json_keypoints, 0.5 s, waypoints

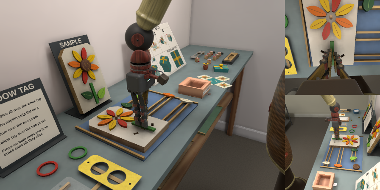R 505 352 64, -1 -1 -100, 16 -99 0, 5. Camera 68 814 465, 62 -66 -43, -74 -68 -3
{"arm": {"points": [506.2, 352.6, 184.4, 503.0, 364.2, 64.4, 507.1, 339.7, 64.5]}}

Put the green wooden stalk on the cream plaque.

{"arm": {"points": [505.9, 352.9, 168.4, 503.2, 363.8, 48.4, 506.9, 340.1, 48.5]}}
